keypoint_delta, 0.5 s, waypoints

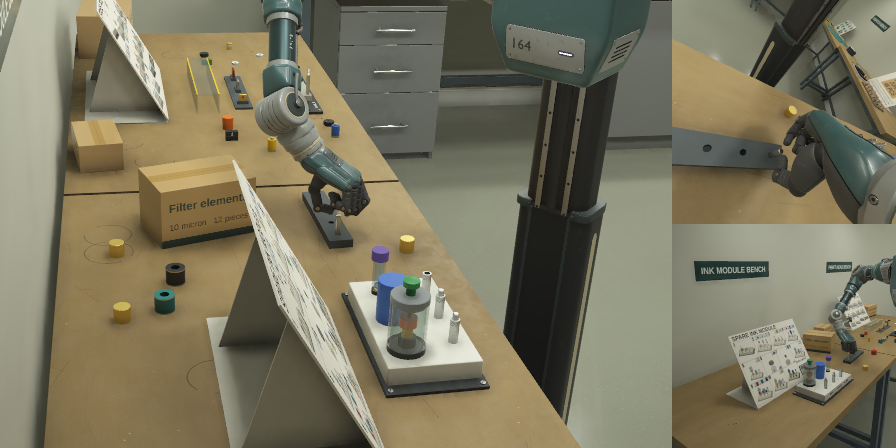R 38 752 1613, 0 100 0, 99 0 -13, 7, tips 18 31 106, 18 63 108, 6 43 74, -10 40 66, -22 39 59. Base. Camera 803, 2 43 90, 100 -5 0

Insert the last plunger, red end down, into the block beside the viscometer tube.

R500511500506500499493500501t500505500i501491500m500500500r500500500l500500499 B500500500
